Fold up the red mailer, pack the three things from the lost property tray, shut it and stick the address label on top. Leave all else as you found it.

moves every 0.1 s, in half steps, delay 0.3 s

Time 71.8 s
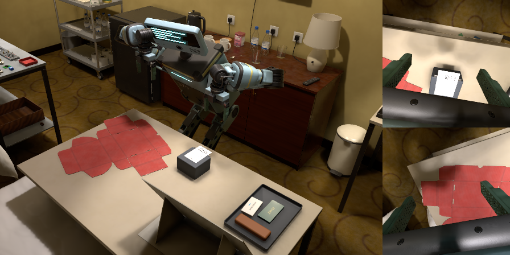C534 R439705677500600500571500430110e403671741 L530722609501600500570499429110e600684636

hold
R500494500e496506493 L500496500
R501482502e492514484 L500482500e502482504
R501468502e492510479 L500468500e501464506
R501456502e496500479 L501454502e500452509
R500448500e503490480 L501448502498500501500e500446509
R500452500e503484485 L500450500e500448509
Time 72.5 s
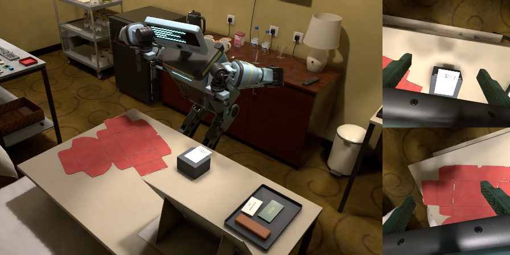C534 R439702677500600500571500430110e402673739 L530720609501600500570499429110e600682636

R500458500e503478489 L500456500e500452504
R500458500e504472494 L500458500e500452504
R500456500e506464499 L500456500e498450505
R500456500e505460502 L500456500e498452505
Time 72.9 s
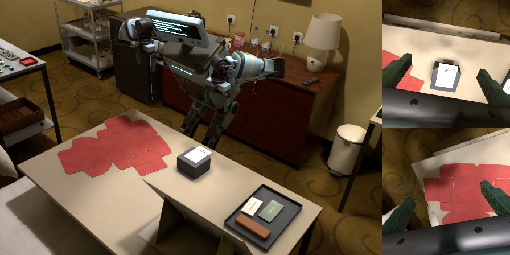C534 R440691677499600500571500430110e403671735 L530709610500600499570499429110e600672638

R500460500e506460504 L500458500e500454504
R499466498e504464503 L499464498e499454503
R499476498e500468504 L499476498e500456500
R499492498 L499492498502500499500e499476498
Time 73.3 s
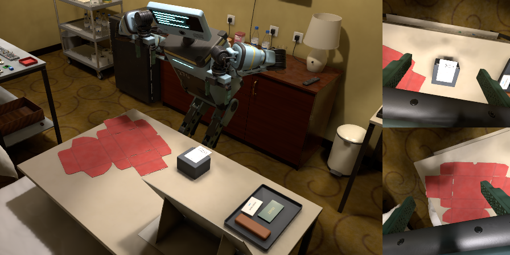C534 R440681677499600500571500430110e404663735 L530700610500600499570499429110e600661639

hold
R497502499 L500502500
hold
hold
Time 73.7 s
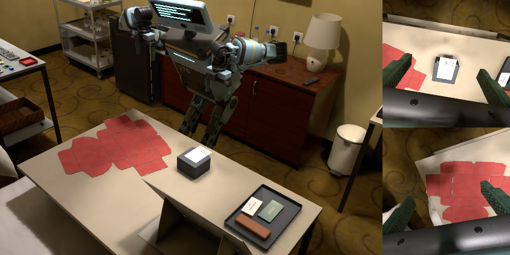C534 R439678677499600500571501430110e404657735 L530696609501600500570499429110e600653639

hold
B502503500
B505509499
B510515497
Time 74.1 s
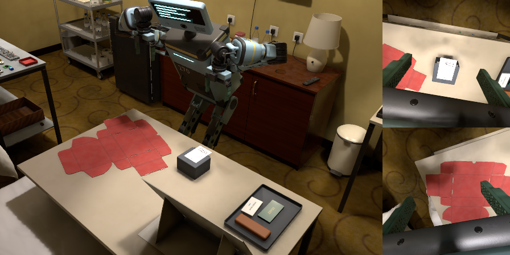C534 R439678677499600500571501430110e404658735 L530696609501600500570499429110e599653639

B514521496
B517527495
B520531495
B521533495
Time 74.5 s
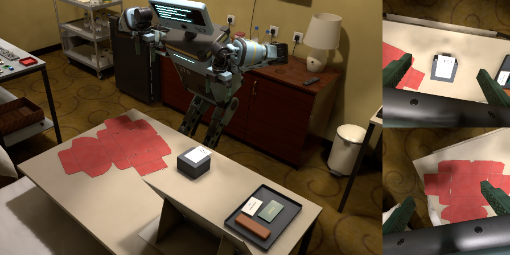C534 R440677673499600500571500429110e405658732 L530695605501600500570499429110e600653635

B522535494
B522535494
B522534494
B520530495
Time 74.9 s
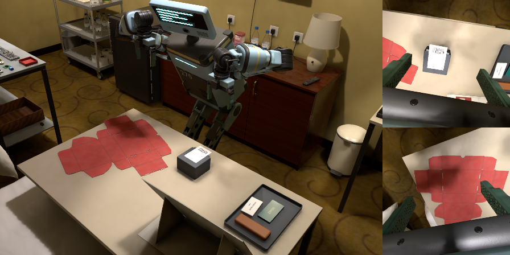C534 R442678658499600500570500428110e408657719 L531696588501600500569499427110e601653619

B517527496
B514522496
B511516497
B507510498
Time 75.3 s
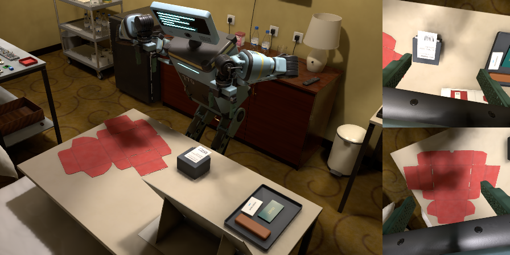C534 R444678642499600500568501427110e411657704 L532696571501600500568500426110e603653601

hold
hold
hold
hold
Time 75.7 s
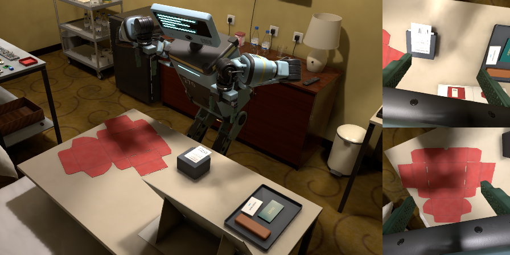C534 R445678635499600500568501426110e412657696 L532696564501600500567500426110e603653591

hold
hold
hold
hold
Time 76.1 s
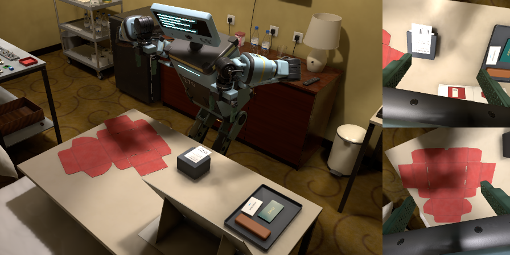C534 R445678636499600500568500427110e412657696 L532695565501600500567499426110e603653591

E506509
E518529
E530549
E533554
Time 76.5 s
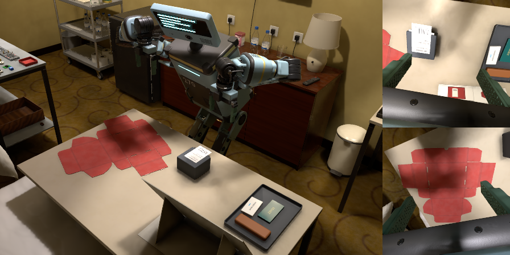C534 R445678636499600500568500426110e412657696 L532696565501600500567499426110e603653591

E523539
hold
hold
hold
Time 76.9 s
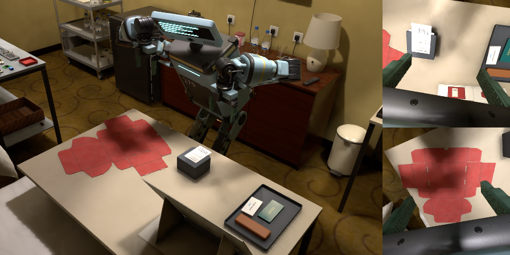C534 R445678636499600500568500426110e412657696 L532696565501600500567499426110e603653591

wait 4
L500502500
L501504497501498504500
L504508494504496505500
L507514491506494509500e514520499
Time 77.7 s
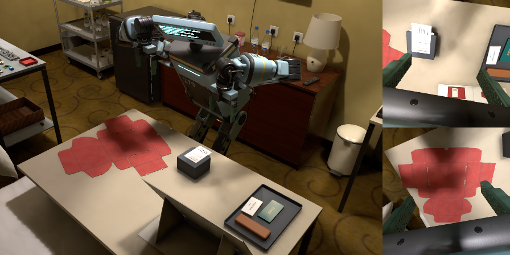C534 R445678636499600500568500426110e412657696 L532696565501600500567499426110e603653591

L506518489507492512500e519526499
L504522488508492514500e520534496
L503528486510490515500e519542493
L501536487513490516500e520550492
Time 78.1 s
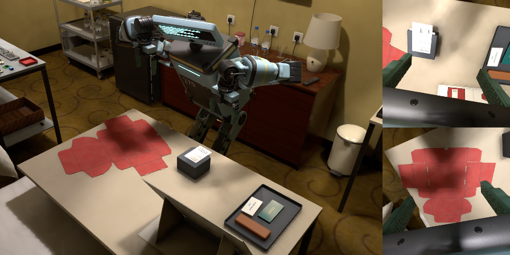C534 R445678636499600500568500426110e412657696 L533697564497600502569504428110e605656591

L495540487514490520500e517558489
L487544488515492522500e514564486
L478548489517492521500
L467554494518494523500e501574480
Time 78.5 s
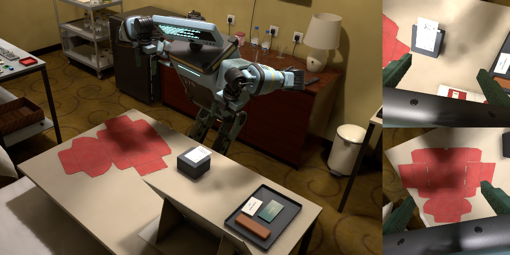C534 R445678636499600500568500427110e412658696 L533703561485598510573517434110e609665590

L456556498520496522500e496580480
L443554503520498522500e481578473
L433554510522500522500e474578472
L426552514520502518500e465572473
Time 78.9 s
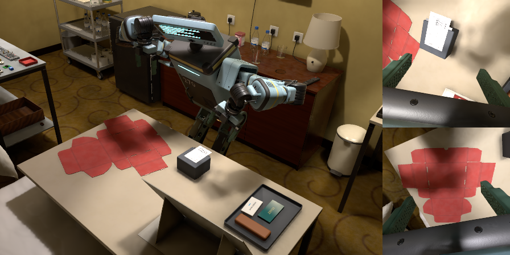C534 R445678636499600500568500426110e412657696 L529714559468593521572538441110e611680586

L418550515517504515500e451564470
L413548520513508510500e437560467
L412546522510510503500e428548466
L413546524507512497500e420538467
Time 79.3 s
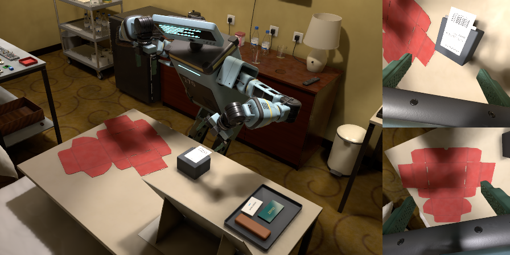C534 R445677636499600500568500427110e412657696 L515726561454582534564557449110e605696580

L415542525501514493500e415528469
L414536528496516491500e409516472
L417530529493516488500e406504475
L419524530489514487500e406494479
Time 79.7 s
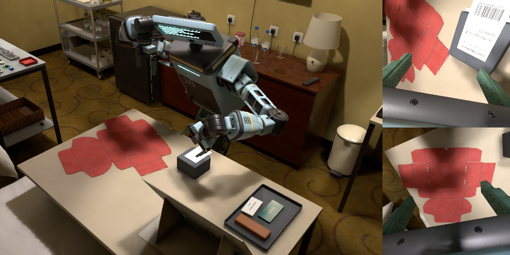C534 R445678636499600500568501426110e412658696 L496736565455578544559563449110e590707573

L425520528486514486500e410482484
L431514526481516486500e411472488
L439508520480514487500e415470493
L445506518478514487500e426462497
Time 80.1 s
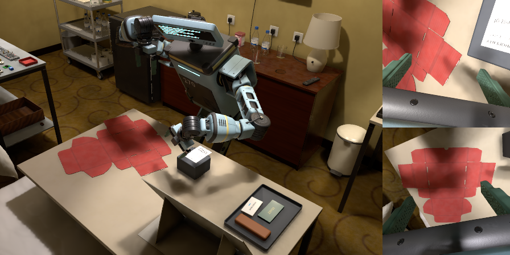C534 R445677636499600500568501426110e412657696 L478742572467583545557555440110e570709567

L451502511476512488500e427460501
L457498506476510488500e435458504
L467496503476508488500e445460507
L471492498477506490500e452462508
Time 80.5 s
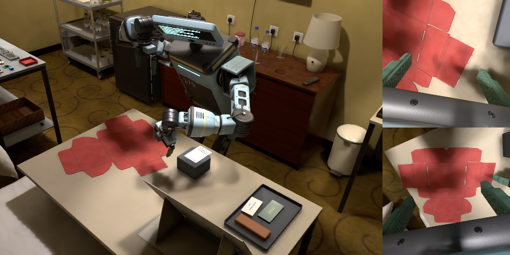C534 R445678636499600500568501426110e412658696 L465745576481592535555540427110e551702566

L475492497480506493500e462466508
L480494497483504494500e469474508
L485492495485502495500e475476508
L490494496490502496500e483478507
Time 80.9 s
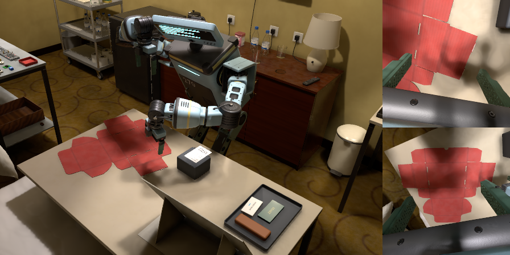C534 R445677636499600500568501427110e412657696 L457744577491598519552521418110e539694567

L494496496493502499500e491488504
hold
hold
L500500500
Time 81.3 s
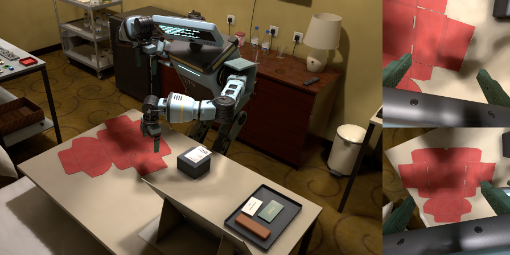C534 R445677636499600500568500427110e412657696 L453742576495599509551510415110e533688569

hold
R500500500500500500491 L498500501500500500491
R483526511500502500500e481502527 L500504500
R457566528497506499491e456498569 L500512500500500500491
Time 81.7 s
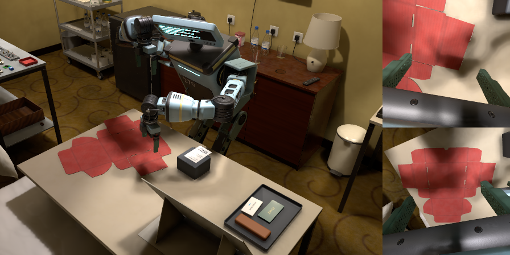C534 R445678636499600500568500427110e412657696 L453742576495600507551509414110e533688569

R438594540497508497500e447496594 L500516500
R432600544497508497491e449516587 L499516503500500500491
R434600546497508499500e449542576 L500516500
R435600543497508499492e452558569 L500518500499500498492
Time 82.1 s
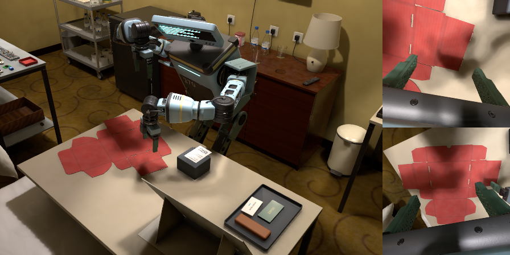C534 R439687640500600499566499425093e408657703 L453744576495600508551509414093e533689569

R433600544497508497500e458562568 L499516498
R433602544499508496491e466562565 L500518500500500500491
R433600544497508499500e473558567 L500516500
R435600543497508499492e478556569 L500516500500500500492
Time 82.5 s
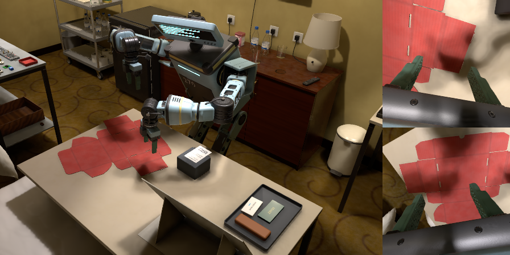C534 R425709650501600497561497421076e397665720 L453748576496600507550508414076e532690569

R434602546497508499500 L500518500
R434602546497508499491 L500518500500500500491
R433600544497508499500 L500516500
R433600544497510499500 L502516499
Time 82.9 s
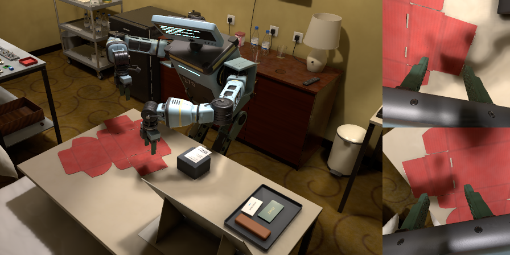C534 R411731659503600495556494418059e391677735 L453751576496600507551509414059e532692569

R451574533 L500512500
R479536517 L500506500
R496506501500500500500
hold
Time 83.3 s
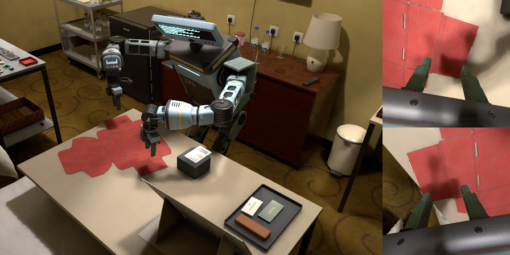C534 R397752669504600493551492414050e389689748 L453755576496600507551509414050e532693569

R500498500
R504522499e499502498 L496522506
R510558494e499516486 L491556514
R513580490500502500500 L488578520
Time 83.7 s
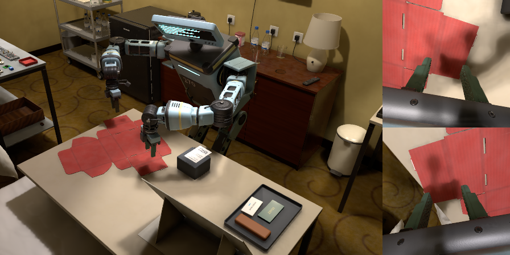C534 R396754669504600493551491414050e389692750 L453755576495600507550509414050e532694569

R513582490 L488578518
R509566496 L492562512
R506546498 L496542506
R495524483500492500500 L515524500500492500500e509502496
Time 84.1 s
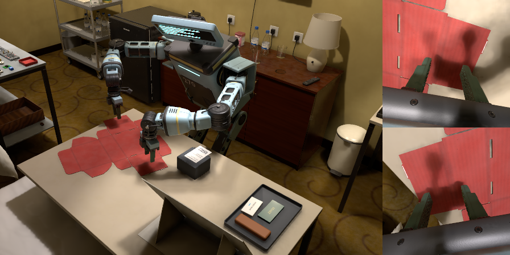C534 R398766668505600493550491414050e389695748 L451767579496600508550509414050e530699570

R486508458500480500500 L541510494500482500500e542494486
R480506439500472500500 L559508492500474500500
R479504431500470500500 L562508493502470499500
R477490459500480500500 L553492487502478499500
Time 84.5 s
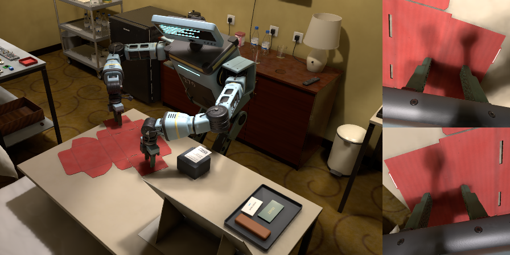C534 R398774666505600493553492416050e389700744 L452774580495600507554509416049e529703571

R472468505497492499500 L542470475
R461456542 L538458459
R450468559e497478562 L547468449
R460486546 L541486456
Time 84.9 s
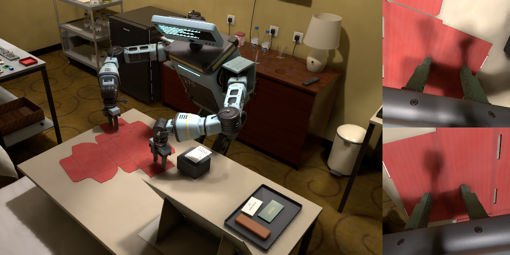C534 R393773656506600495567492426050e390700733 L464773577494600506567508426050e541702567

R482494520 L519494477
L504498494
hold
L500500500500502500500
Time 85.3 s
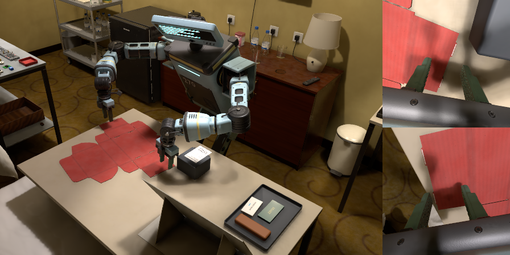C534 R385767666506600494567491426050e389696743 L472767568494600506567509426050e551699565

R505514513500506500500 L486514497500506500500
R513536532500514500500 L465536494500514500500e459514506
R514544531500514500500 L463546500500514500500e455514507
R511538513 L478538504
R512522491 L487522511
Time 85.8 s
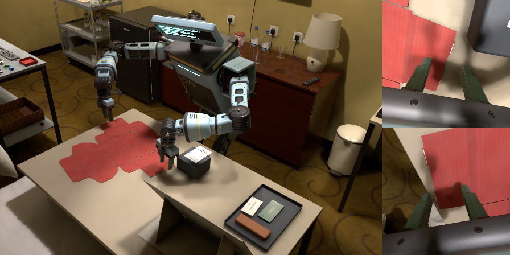C534 R386768666506600494566491425050e389697745 L471768568494600507566509425050e550700566

R517508478 L484510519
R518504476 L482508524
R511500485 L486502519
R503494492 L492496512
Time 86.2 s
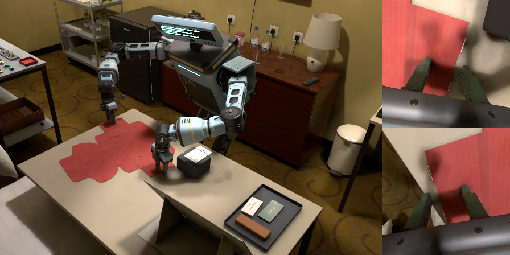C534 R388775670505600493561492421051e389699747 L466775568495600506561508421051e544702567

R502486495 L494488511
R506476493 L494478511
R507470491 L492472512
R510466487 L491468514
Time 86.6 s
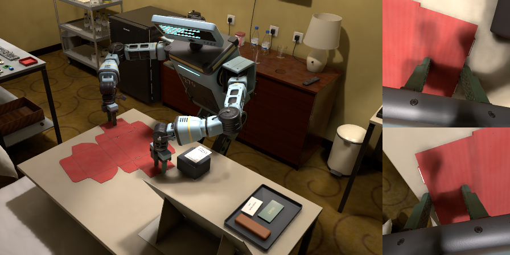C534 R390775667505600494561493421051e389699744 L464775570496600506561507421051e542702567

R510466483 L488466518
R513466478497498499500 L487466522503498501500
R513468473497496499500 L487468527
R515472468497494497500 L487472533503496503500
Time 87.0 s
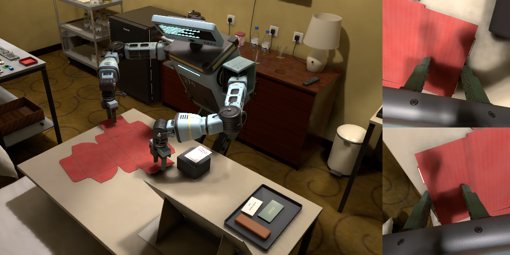C534 R390769667505600494561493421052e389697745 L464770571495600506561507421052e542700567

R516474464497494497500 L485476538503494503500
R516480459497494497500 L485480543503494501500e484486502
R516486459497492497500e501490465 L483488543504494500500
R519494460497492497500 L482494542505494502500
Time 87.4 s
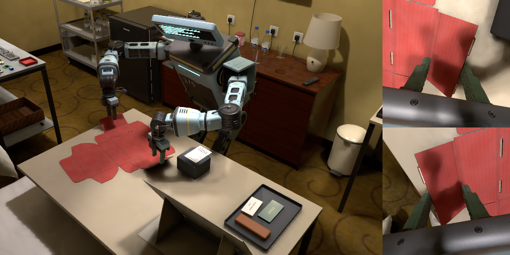C534 R392762663504600495563493422052e389695742 L462763575495600505563507423052e541697567

R519498460497492499500 L483500539505494502500
R500502485497494499500 L502504516504494500500
R472504522 L529508480
R450504548 L549506455
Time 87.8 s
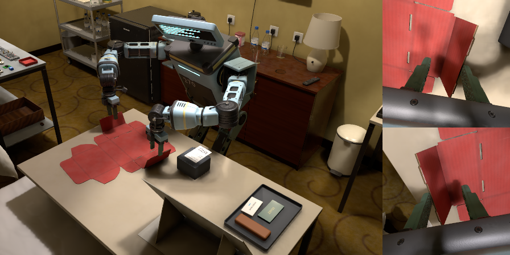C534 R395757656505600495566493425051e389692735 L459758582495600505566507425051e537694567

R447496556 L554498446
R484492556 L555492480
R543492549 L552492539e550488495
R585494539 L544494584
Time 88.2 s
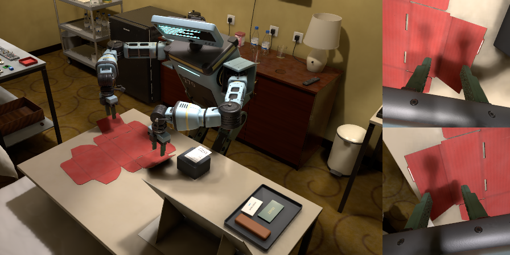C534 R390758659506600494568492427050e389693738 L463758579495600506568508427050e543695566

R597498528 L534498596
R603506515e500496496 L523506601
R600510503 L512510601
R575508498 L505508578
